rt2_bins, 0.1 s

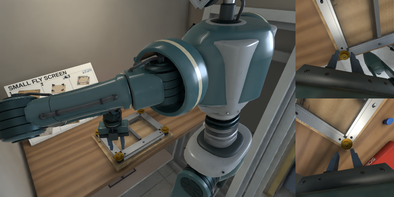R 427 -39 901, 0 0 -100, 78 63 0, 35. L 281 245 901, 1 0 -100, -65 -76 0, 35. Base. Camera -208 524 1479, 61 -58 -54, -71 -71 -4

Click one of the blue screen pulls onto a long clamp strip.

0 130 109 127 128 128 131 174 144 119 127 128 128 165 173 128 128 128
